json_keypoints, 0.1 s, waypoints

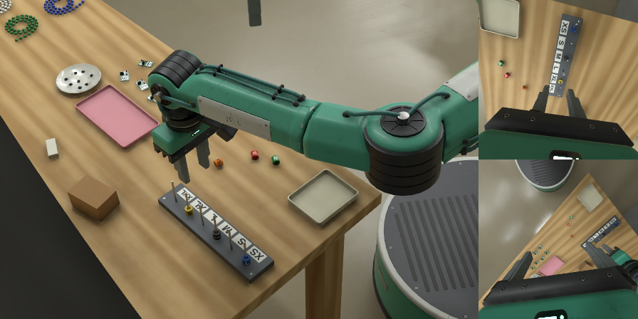R 577 27 345, 0 0 -100, 0 100 0, 110. L 712 234 150, -1 -1 -100, 78 63 -1, 36. Camera 640 1118 1104, -1 -68 -73, -99 9 -7
{"right": {"points": [577.4, 27.4, 464.9, 577.2, -37.9, 345.0, 577.2, 92.1, 344.7]}, "left": {"points": [712.4, 235.1, 269.6, 733.5, 251.2, 149.2, 689.9, 216.0, 149.9]}}

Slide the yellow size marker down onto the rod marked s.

{"right": {"points": [577.5, 27.4, 465.1, 577.3, -37.6, 345.1, 577.3, 92.4, 345.0]}, "left": {"points": [734.9, 221.7, 220.3, 757.7, 237.5, 100.2, 713.7, 202.9, 100.4]}}
